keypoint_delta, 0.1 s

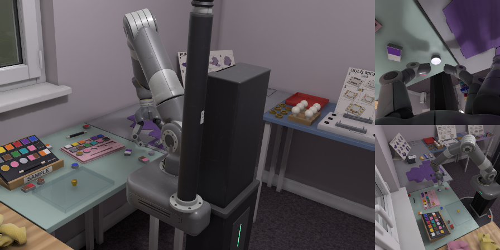R -105 719 1460, 18 95 -27, 94 -8 32, 27, tips 0 -27 157, 30 124 157, 0 24 161, -30 125 157. Base. Camera 756, 3 39 92, 100 -7 0

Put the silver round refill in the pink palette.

R499502500497500499506499501t500500500i500499501m500500500r500500500 B500500500
